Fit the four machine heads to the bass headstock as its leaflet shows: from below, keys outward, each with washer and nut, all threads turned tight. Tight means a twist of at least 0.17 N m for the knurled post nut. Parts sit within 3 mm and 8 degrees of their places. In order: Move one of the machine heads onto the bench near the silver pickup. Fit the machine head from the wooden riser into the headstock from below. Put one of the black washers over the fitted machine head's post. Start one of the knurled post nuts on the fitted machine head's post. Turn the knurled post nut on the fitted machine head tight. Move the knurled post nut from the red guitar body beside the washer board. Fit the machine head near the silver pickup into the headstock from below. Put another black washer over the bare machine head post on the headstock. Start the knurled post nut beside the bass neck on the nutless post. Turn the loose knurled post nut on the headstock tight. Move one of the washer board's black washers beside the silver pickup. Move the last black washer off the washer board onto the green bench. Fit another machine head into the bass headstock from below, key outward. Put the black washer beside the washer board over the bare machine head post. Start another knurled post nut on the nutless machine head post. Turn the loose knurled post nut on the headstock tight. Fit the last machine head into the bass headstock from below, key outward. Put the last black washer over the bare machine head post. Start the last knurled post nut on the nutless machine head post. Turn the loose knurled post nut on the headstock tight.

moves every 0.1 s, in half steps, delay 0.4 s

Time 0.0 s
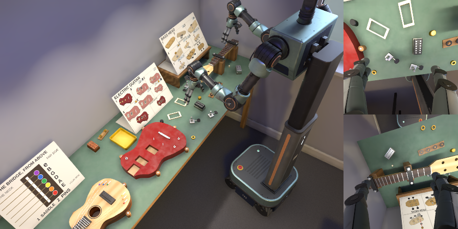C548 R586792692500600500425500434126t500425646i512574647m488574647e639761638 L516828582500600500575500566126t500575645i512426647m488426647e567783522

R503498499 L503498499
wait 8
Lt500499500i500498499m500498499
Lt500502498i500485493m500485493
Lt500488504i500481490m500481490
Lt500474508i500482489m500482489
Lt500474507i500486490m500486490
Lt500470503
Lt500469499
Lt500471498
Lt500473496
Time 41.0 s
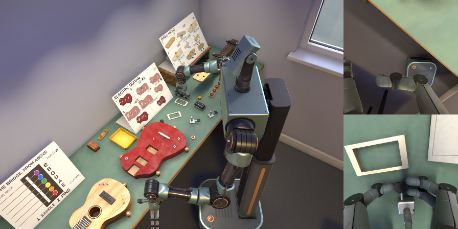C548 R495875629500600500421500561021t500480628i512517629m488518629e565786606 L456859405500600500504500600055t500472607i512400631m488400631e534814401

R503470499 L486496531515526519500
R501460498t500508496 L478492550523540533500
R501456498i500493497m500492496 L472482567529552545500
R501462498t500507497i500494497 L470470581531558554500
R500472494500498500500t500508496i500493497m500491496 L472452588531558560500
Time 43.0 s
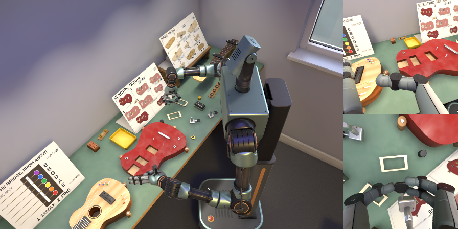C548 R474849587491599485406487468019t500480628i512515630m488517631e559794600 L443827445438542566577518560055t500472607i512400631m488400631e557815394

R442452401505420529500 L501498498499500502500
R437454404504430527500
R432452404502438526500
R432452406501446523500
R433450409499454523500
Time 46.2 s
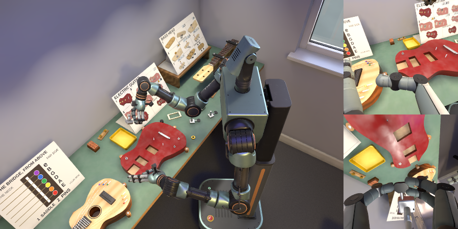C548 R428808516471588461547478415020t500479629i512515630m488517630e511801534 L442827449440542568579519558055t500472607i512400631m488400631e555815395

B498498433
B498498428
B498498425
B497498420
B497498419
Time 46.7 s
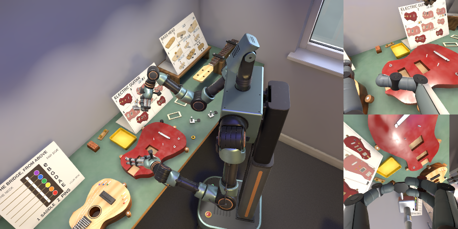C548 R437808543464587467531478408020t500479629i512515630m488517630e522801545 L440827474453542578588519543055t500472607i512400631m488400631e541815400

B497498417
B498498418
L503498499 B498497417
B498497419
B497498423
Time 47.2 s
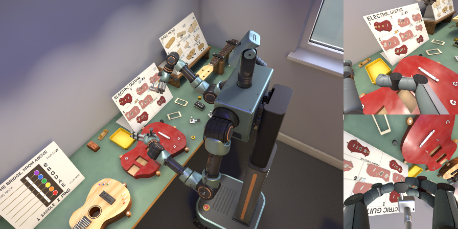C548 R462808580456587479504478403020t500479629i512515630m488517630e545801559 L445827514477542588597519516055t500472607i512400631m488400631e521815414

B497498425
B498498430
B498498435
B498499443
B499499448
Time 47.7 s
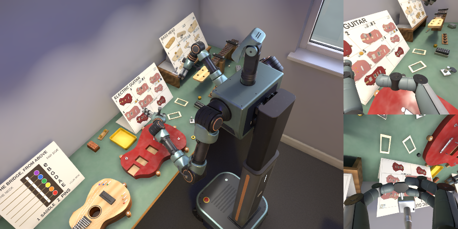C548 R498808611452587492474478406020t500479629i512515630m488517630e571801565 L462827552504542590597519487055t500472607i512400631m488400631e505815435

B499499456
B499499465
B499499474
B500499483
B500500492
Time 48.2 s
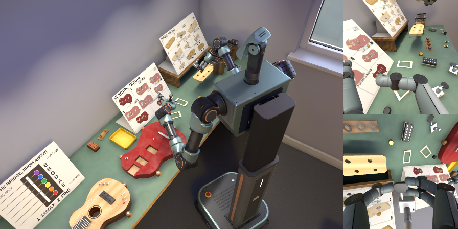C548 R531808625451587504454478414020t500479629i512515630m488517630e591801565 L482827577525542587592519465055t500472607i512400631m488400631e497815453

hold
hold
hold
hold
hold
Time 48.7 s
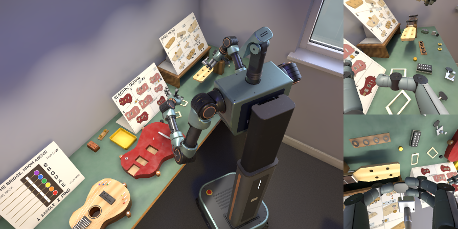C548 R545808629452587508446478419020t500479629i512515630m488517630e599801564 L492827585532542585588519457055t500472607i512400631m488400631e496815460

hold
R503506499e499506502 L503506499e501508503
R501522498e499522502 L501522498e501524503
R501538498e500538500 L501538498e501538503
R503544499e500542500 L503544499e501544503
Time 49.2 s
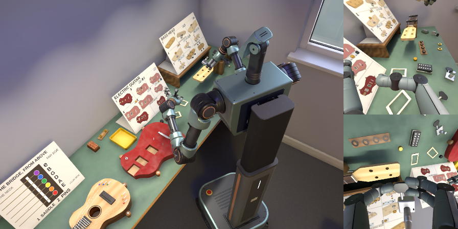C548 R544808629452587508446478418020t500479629i512515630m488517630e599801564 L491827584532542585588519457055t500472607i512400631m488400631e496815460

R503542499e502542501 L503542499e501544503
R503532499t500508496m500494497e499538504 L503532499e497540503
R503514499e499520504 L501514498e497524503
hold
hold
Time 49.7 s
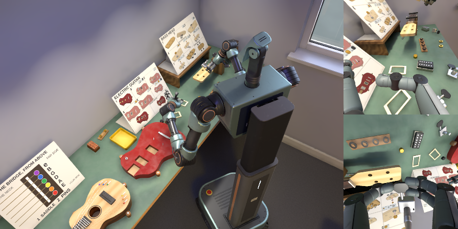C548 R544816629452587508446478418020t500479629i512515630m488517630e599808563 L491835584532542585588519457055t500472607i512400631m488400631e496822460

hold
hold
R509498499500502500500 L515502507500504494500
R517498499500504500500 L529506516500510487500
R515498499500504500500 L548512528502520480500
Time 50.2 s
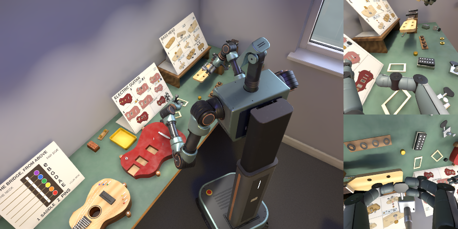C548 R544820629452587508446478418020t500479629i512515630m488517630e599813564 L491839584532542585588519457055t500472607i512400631m488400631e496827460

L564518537505528478500
L579520547507536479500
L586522551510540482500
L588524552515540486500
L579524547516536490500
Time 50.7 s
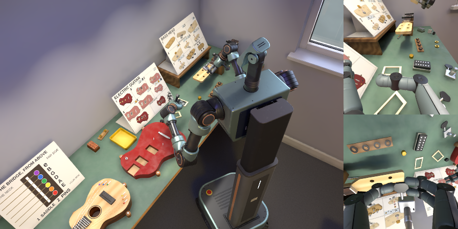C548 R546820629452587509445478420020t500479629i512515630m488517630e600814563 L497841588542539582586512451055t500472607i512400631m488400631e499829465

L573524541515534492500
L567524539514530494500
L558524534513524494500
L551524529511518493500
L544526525507514492500
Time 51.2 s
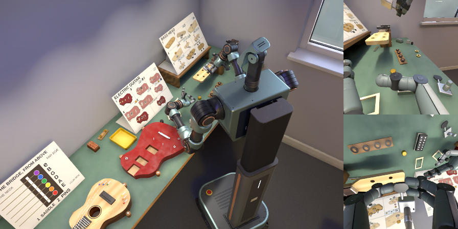C548 R546820629453588509445478420020t500479629i512515630m488517630e600814563 L519847601572522566566507425055t500472607i512400631m488400631e509830489

L539524521505510491500
L527518515502506492500
L518512508
L508506502501502498500
hold
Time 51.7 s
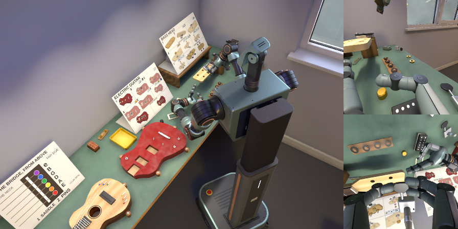C548 R546820629453588509445478420020t500479629i512515630m488517630e600814563 L535854609586509551550511414055t500472607i512400631m488400631e511824509

R501498498 L499498497
hold
hold
hold
hold
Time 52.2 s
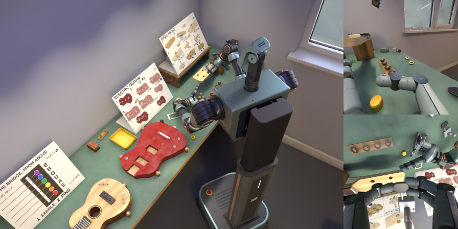C548 R546820629452588509445478420020t500479629i512515630m488517630e600814563 L539857612588505548547511412055t500472607i512400631m488400631e510820516

hold
hold
R499498497
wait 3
R506512502500502494500 L501498498500498500500
R513530506501504484500 L499498497
R523554507502506469500
R530572505501506458500
R533582502498506455500m500493496
R528580499497504459500t500510495i500494498m500492496
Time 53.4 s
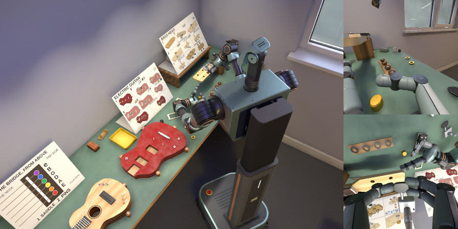C548 R546821629454588509444479420020t500479629i512515630m488517630e600814563 L539857612588505548547511413055t500472607i512400631m488400631e511820515

R518580497493500468500t500511494i500493497m500491495
R506572500493500483500i500492497m500490495
R497562501496500492500
R494548504
R492536506500500500500 L501496496
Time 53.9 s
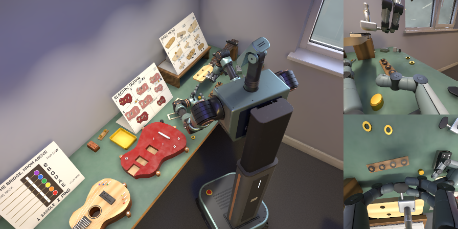C548 R554841631487599509436499423020t500479629i512515630m488517630e594814559 L538857612587505548548511413055t500472607i512400631m488400631e511820515

R490524505
R484512510
R481504513
R475498517
R475498517
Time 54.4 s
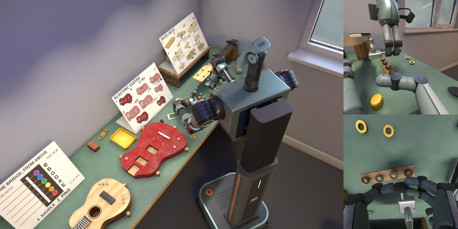C548 R554857632496600505437501423019t500480629i512515630m488517630e594813560 L539857612587505548548511413055t500472607i512400631m488400631e511820515

R481494515
R487490508
R496486501
R501482498
R501478496t500508496i500494497m500492496
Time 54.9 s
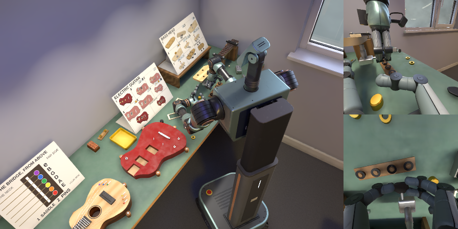C548 R548859636496600505437501423019t500480629i512515630m488517630e591809564 L538857612587505548548511413055t500472607i512400631m488400631e511820515

R501472498t500506497i500495498m500493497
R501476498
R501480498t500507497
R499480497t500508497
R498478499t500509496i500494497m500492496
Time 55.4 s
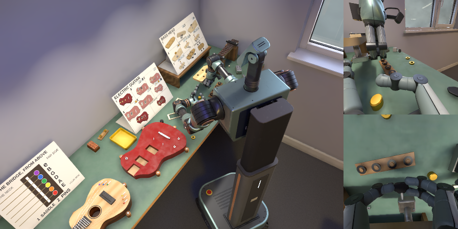C548 R547856637495600505437501423020t500480629i512515630m488517630e590807566 L539857612587505548548511413055t500472607i512400631m488400631e511820515

R496478499t500511495i500493496m500491495
R496480499i500492496
R496482499m500492496
R496484501i500493496
R496486501m500493496
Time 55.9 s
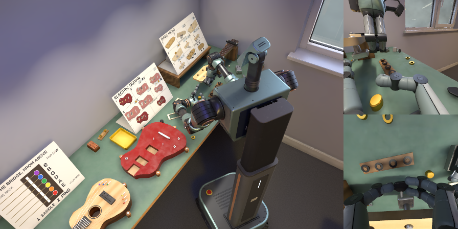C548 R547851637495600505436501423020t500479629i512516631m488516630e590806566 L539857612587505548548511413055t500472607i512400631m488400631e511820515

Rt500510495
Rt500509495i500493496
Rm500493496
hold
hold
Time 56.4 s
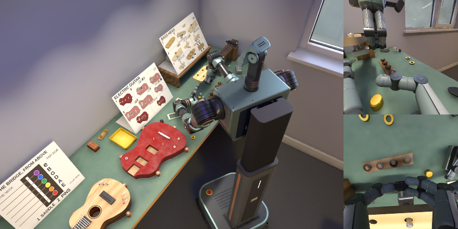C548 R548849637496600505436501423020t500479630i512516631m488516630e589806566 L539857612587505548548511413055t500472607i512400631m488400631e511820515

hold
hold
L497498495
Rt500508495m500494496
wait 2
L508504507495500503500
L520512517492500506500
L528514524492500506500
L531512529494500506500
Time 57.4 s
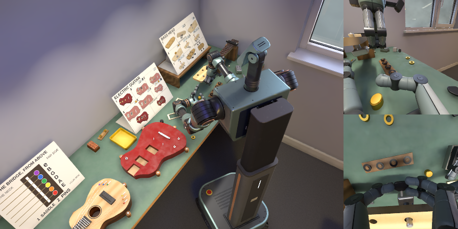C548 R548849637496600505436501423020t500479630i512516631m488516630e589806566 L538857612587505548548511413055t500472607i512400631m488400631e511820514

L531506529
L527500526
L522498518
L515494511
L507490504503500499500
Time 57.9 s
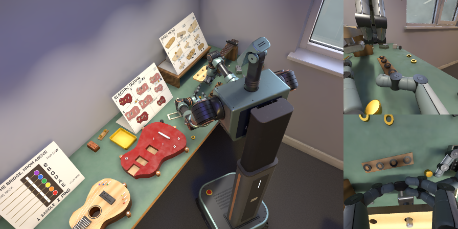C548 R548849637496600505436501423020t500479629i512516631m488516630e589806566 L543860617587511548547508412055t500472607i512400631m488400631e512817521

L503484499506500496500
L501480496506500494500
L501478496506500494500
L501478496506500496500
L501476498
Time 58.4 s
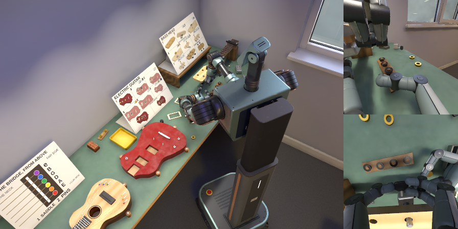C548 R548849637496600505436501423020t500479629i512516631m488516630e589806566 L549860623587511548547508412055t500472607i512400631m488400631e512810528

L501474498506500502500
Rt500509495m500493497 L500484494i500500499
Rt500511495i500492496 L502492494
Rt500512494m500492497 Li500501500
Ri500492496
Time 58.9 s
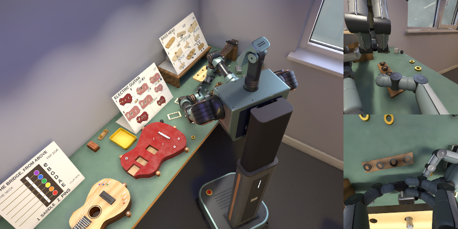C548 R547849637495600505437501423020t500479629i512516630m488516629e589806566 L549856623587505548548508413055t500472607i512400631m488400631e512811528

Li500502502
R499498497501500498500t500509496i500494497m500494498 Li500506506
Rt500503498i500498499m500498499
Rt500499500i500501500m500501500
Rt500498500i500502500m500502500 Li500504503
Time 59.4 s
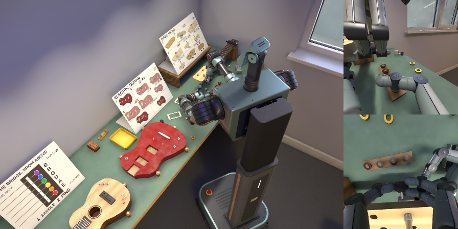C548 R547848637495600505437501423019t500479629i512515630m488516629e589805566 L549855623587505548548509413055t500472607i512400630m488400631e513813526

Rt500497500i500503500m500503501 Li500501500
Rt500496500i500504500m500504500 Li500497497
Rt500491501i500512500m500510501 Li500493493
Rt500494501i500510500m500509501 Li500491492
Rt500497500 Li500490491
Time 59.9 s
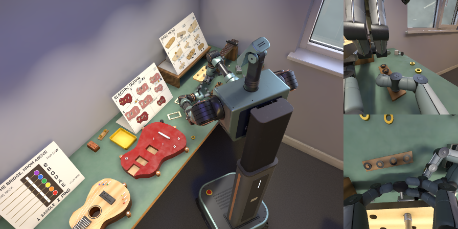C548 R547848637496600505436501423024t500476630i512517630m488517629e589805566 L549855623587505549548509413053t500472607i512404635m488400631e513813526

Rt500501499m500503501 L499494497i500493494
Li500497498
Li500502502
R503496497m500501500 Li500505505
R503486497 Li500508507
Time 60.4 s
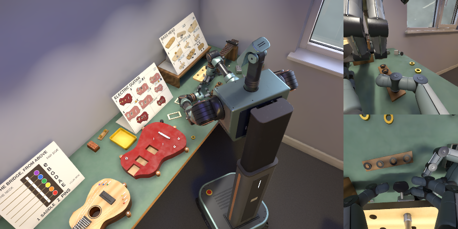C548 R547848637496600505437502423042t500469630i512528630m488527630e589805566 L549855622587505548548509413056t500472607i512397628m488400631e513813526

R504476495 Li500509507
R502466494 Li500506505
R502462494 Li500500499
R503464497 Li500495495
R506472500500498500500 Li500494494
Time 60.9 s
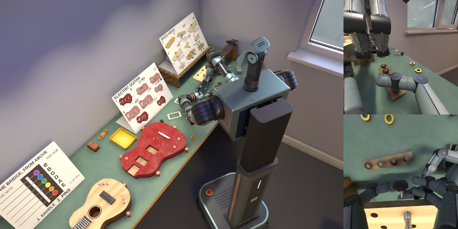C548 R547846637496600506436502423041t500470629i512529630m488528631e589805566 L548854623587505549548509413054t500472607i512401632m488400631e513813526

R513476506500492500500 Li500496496
R519480512499486497500 Li500495496
R532478523497478495500 Li500492493
R544476533497470495500 Li500493494
R549472537497468495500 Li500495496
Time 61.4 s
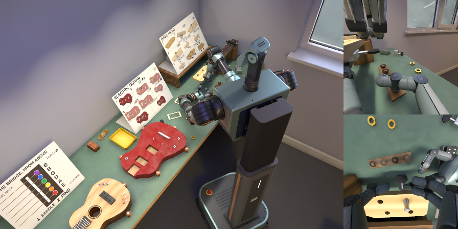C548 R548839637496600506438502422041t500470629i512529630m488529630e588804567 L549855622587505548548509413054t500472607i512401632m488400631e513813526

R545476529497470497500 Li500498499
R533480521499478497500 Li500501501
R522486511500486500500 Li500504503
R511492504500494500500 Li500506505
R504494499 Li500506505
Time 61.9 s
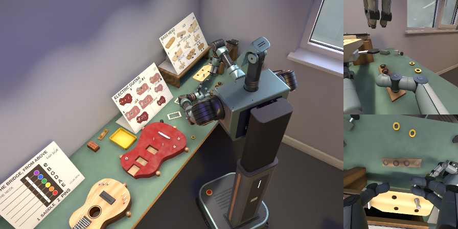C548 R558833645499600502458502409041t500470629i512529630m488529630e593800575 L549855623587505548548509413056t500472607i512397628m488400631e513813526

Li500506504
Li500505503
Li500502501
Li500497498
Li500494496
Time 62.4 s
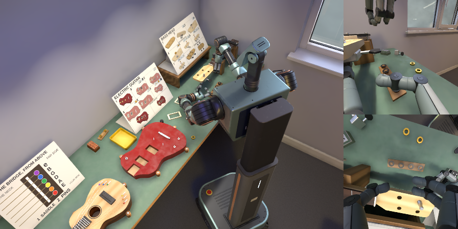C548 R562831648499600502466501406041t500470629i512529630m488529630e596798579 L548854623587505549548509413054t500472607i512401632m488400631e513813526

hold
Li500494495
hold
R501500498 Li500496495
R500514500499498497500
R500528500499496497500 Li500495495
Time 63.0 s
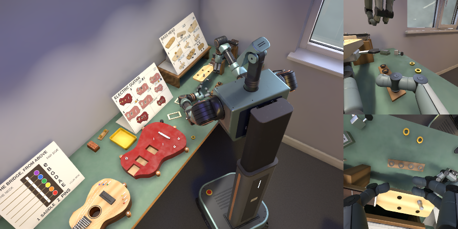C548 R562831648499600502466501406041t500470629i512529630m488529630e596798579 L549855622587505548548509413055t500472607i512399631m488400631e513813525

R499540497 Li500494494
R501546496
R501548496500500500500 Li500495495
R501548496
R499548496 Li500496496
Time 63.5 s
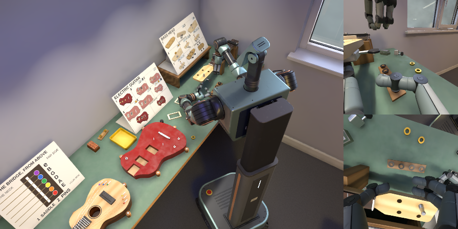C548 R561835649500600501467501405041t500470629i512529630m488529630e596797579 L549855623587505548548509413056t500472607i512398630m488400631e513813526

R499548496500500500500
R501548496 Li500497497
R501548496 Li500498497
R501546498500500500500
R501544496 Li500500499
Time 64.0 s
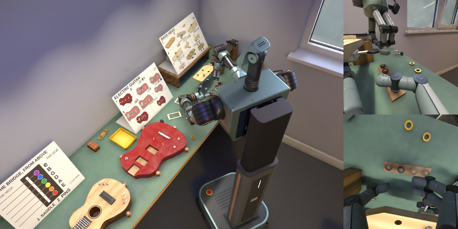C548 R561848648500600501467501405041t500470629i512529630m488529630e597800577 L549855623587505548548509413057t500472607i512396628m488400631e513813526

R501532498 Li500501501
R501524496
R501510496 Li500502503
Li500504505
Li500505505
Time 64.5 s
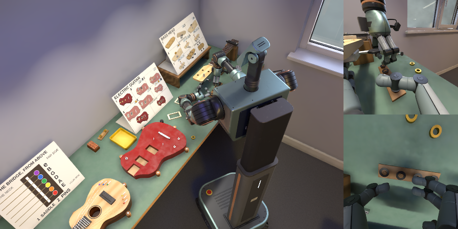C548 R562862648500600500468500405041t500470629i512529630m488529630e597801577 L549855623587505548548509413056t500472607i512398629m488400631e513813526

Li500506505
hold
Li500503502
Li500497497
Li500494494
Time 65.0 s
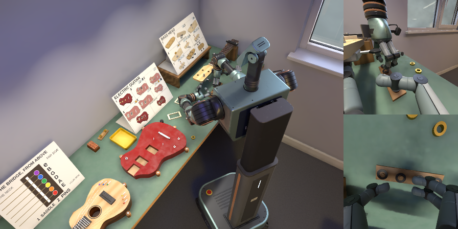C548 R561864648500600500468500405041t500470629i512529630m488529630e598802576 L548854623587505549548509413055t500472607i512400632m488400631e513813526

Li500497496
Li500498497
R499500497 Li500496497
R499508497500498500500 Li500495496
R501518496 Li500499500
R503526497 Li500502502
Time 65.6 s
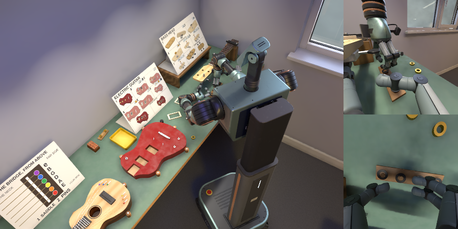C548 R562864648500600500468500405041t500470629i512529630m488529630e598802576 L549855623587505548548509413054t500472607i512401631m488400631e513813526

R501528496 Li500504504
R501522498 Li500505505
R501514496
Li500502501
R501500496 Li500499499
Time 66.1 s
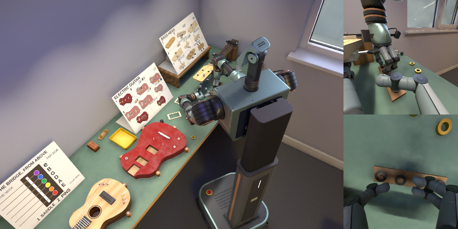C548 R562868648500600500468500405041t500470629i512529630m488529630e598801577 L549855623587505548548509413055t500472607i512400631m488400631e513813526

Li500494495
Li500496496
Li500496496
Rt500504500i500496500m500496500
Rt500505500i500495500m500495500 Li500498498
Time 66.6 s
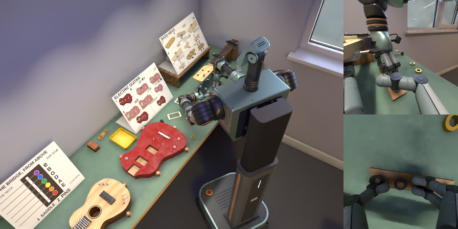C548 R561872648500600500468500405041t500470629i512529630m488528630e597800578 L549854623587505549548509413053t500472607i512403634m488400631e513813525

Li500497497
Rt500503500i500495500m500495500 Li500495496
Ri500495500m500495500 Li500493494
Rt500502500i500495500m500495500 Li500492493
Rt500503500i500495500m500495500 Li500494494
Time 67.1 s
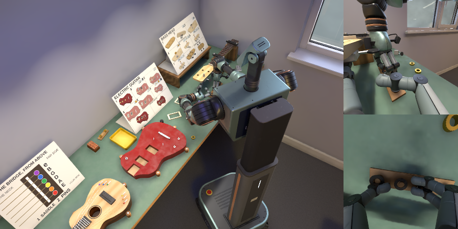C548 R561872648500600500468500405036t500473629i512526630m488526630e597800578 L549855623587505548548509413054t500472607i512401631m488400631e513813526

Rt500503500i500495500m500495500 Li500497497
Rt500504500i500495500m500495500 Li500501500
Rt500504500i500495500m500495500 Li500503503
Rt500504500i500498500m500495500 Li500505505
Rt500499500i500501500m500495500 Li500506506
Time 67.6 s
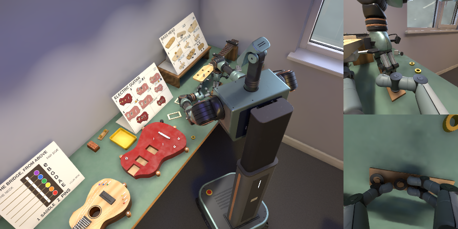C548 R561872648500600500468500405025t500477629i512519630m488519630e597800578 L549855623587505548548509413056t500472607i512396628m488400631e513813526

Rm500498501 Li500508506
Rt500502499i500498499m500500499 Li500503502
R503496497t500504499i500497499m500500499 Li500498497
R503486497t500503499 Li500496496
R501474496m500499500 Li500495496
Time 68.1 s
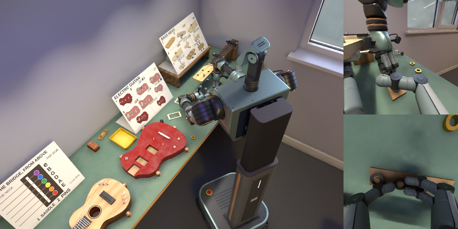C548 R561872648500600500468500405016t500481630i512516631m488512631e597800578 L548854623587505549548509413055t500472607i512400631m488400631e513813526

R499458497t500502499i500497499 Li500493494
R499446496m500498499 Li500492493
R501440498t500503499 Li500493494
R501438498i500497499 Li500496497
R499438497 Li500499500
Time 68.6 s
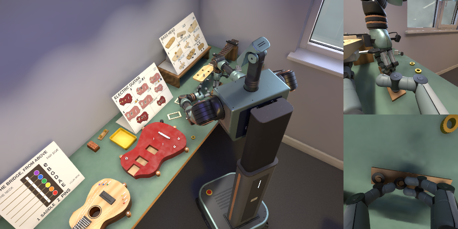C548 R562870648500600500468500405015t500481629i512515630m488512630e598801577 L549855623587505548548509413054t500472607i512401631m488400631e513813526

R499438497 Li500503503
R501438498 Li500504503
R501440498 Li500499499
R501440498500502500500m500498499 Li500497497
R501438498i500496499 Li500498498
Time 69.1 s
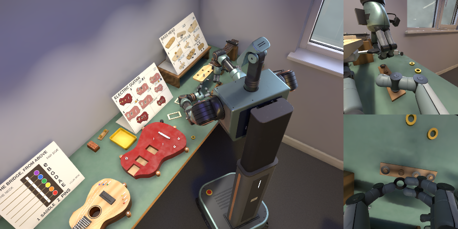C548 R561855648500600500468500405015t500481630i512515630m488512630e597801577 L549855623587505548548509413056t500472607i512397629m488400631e513813526

R501436498502500501500 Li500499498
R496442501 Li500500499
R479446508507498498500 Li500501500
R460454512509498497500 Li500501501
R440470504506494496500 Li500502502
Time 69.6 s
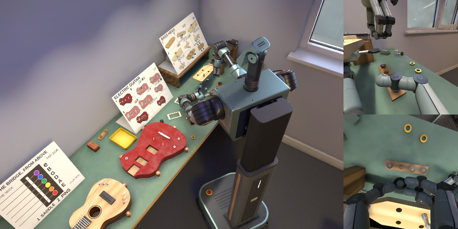C548 R561839649500600500467500405015t500481630i512515630m488511630e596798578 L549855623587505548548509413056t500472607i512398630m488400631e513813526

R428490489497490495500 Li500506506
R423512473491488495500 Li500506506
R428526462488490498500 Li500506506
R438522465492490504500
R445510476498492506500 Li500503502
